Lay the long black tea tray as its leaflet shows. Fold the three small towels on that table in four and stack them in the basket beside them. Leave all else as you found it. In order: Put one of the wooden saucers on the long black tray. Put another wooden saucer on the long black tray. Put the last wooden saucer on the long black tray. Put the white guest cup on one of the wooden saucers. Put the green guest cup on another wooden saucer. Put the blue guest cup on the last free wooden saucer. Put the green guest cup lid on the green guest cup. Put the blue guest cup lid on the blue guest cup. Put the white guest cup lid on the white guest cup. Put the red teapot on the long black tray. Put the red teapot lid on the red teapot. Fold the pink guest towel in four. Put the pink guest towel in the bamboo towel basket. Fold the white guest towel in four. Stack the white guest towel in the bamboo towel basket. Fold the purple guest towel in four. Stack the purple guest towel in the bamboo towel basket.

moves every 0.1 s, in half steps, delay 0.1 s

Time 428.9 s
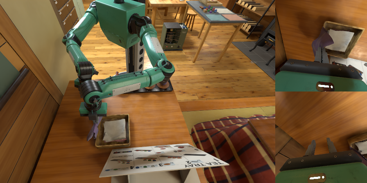C550 R420661371479596481594514470040e387614463 L452644322484598491598516507003e540605377

L531508504498500508500
L527510504499500511500
L522512504499500511500
L522516504499500511500
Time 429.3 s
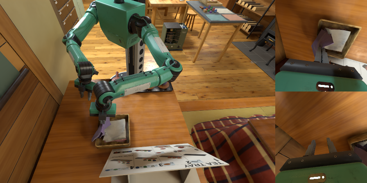C550 R420661371479596481594514470040e387614463 L459647322478597490597523507003e549606380

L521518503499500511500
L521518503499500511500
L518516504500500509500
L518516504501500507500
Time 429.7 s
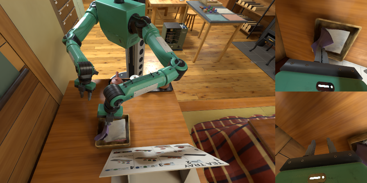C550 R420661371479596481594514470040e387614463 L464651323471595489595530507003e556607383

L518516504499500506500
L518514504499500506500
L518514504499502506500
L516514503501502507500
